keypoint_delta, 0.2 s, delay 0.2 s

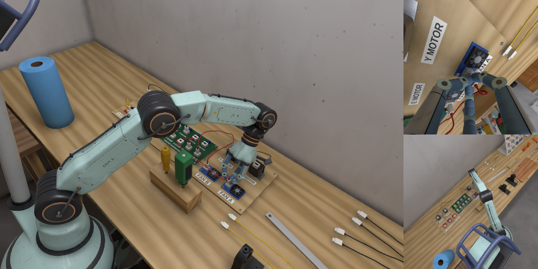R 135 773 593, -33 87 -37, -59 -49 -63, 2, tips 0 -4 144, 10 3 145, -12 3 145. Base. Camera 1679, 3 69 73, 100 -4 0

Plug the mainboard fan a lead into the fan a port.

R505507504496500498490491491t501504498i473492481m528492481 B500500500
